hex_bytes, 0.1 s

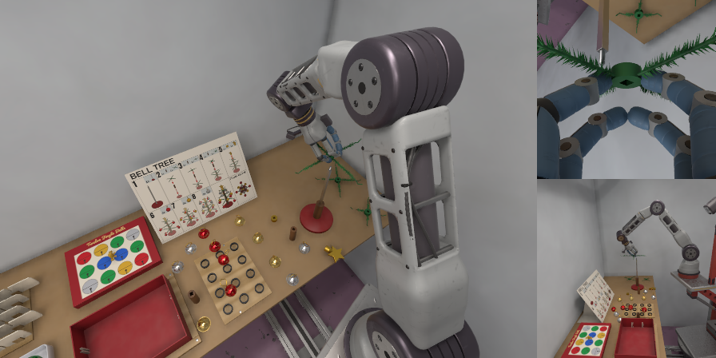R 203 577 572, 63 77 -11, 20 -2 98, 22, tips 18 -19 147, 18 20 147, -18 8 143, -18 -7 143. Base. Camera 939, 0 78 63, 100 0 0

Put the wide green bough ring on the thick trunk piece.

8177C584D81C806822F0F800800800800800800800800800800800800800800800
